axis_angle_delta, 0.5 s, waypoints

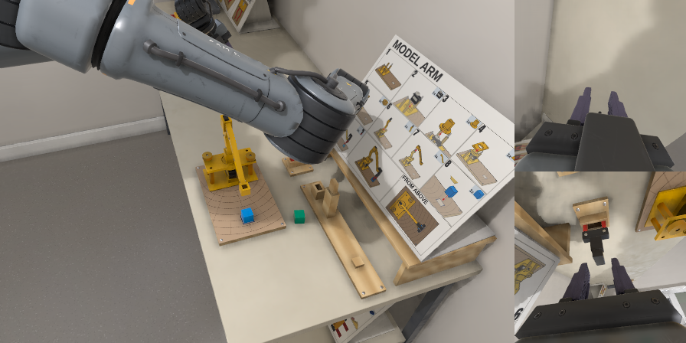R 495 54 133, -1 64 -77, -100 -1 0, 41. L 389 401 160, 48 3 -88, -85 -21 -47, 34. Base. Camera 140 -680 793, 21 67 -71, 95 -30 1

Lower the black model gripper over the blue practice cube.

right position: 0.0 1.4 -1.6; rotation: -0.21 -0.89 -0.40 0.2
left position: 0.0 0.0 0.0
base: 0.0 0.0 0.0
